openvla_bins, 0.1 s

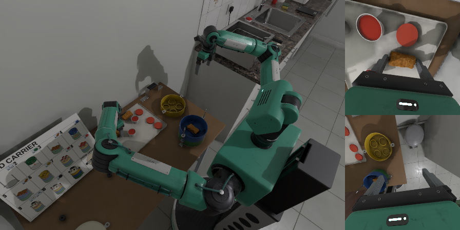R 179 -276 1170, -9 62 78, 64 -56 52, 110. L -333 93 1186, -8 62 78, -76 -54 35, 80. Base. Camera 1034, 8 -62 -78

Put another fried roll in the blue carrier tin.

128 128 128 128 128 128 255 128 128 128 128 128 128 179 128 128 128
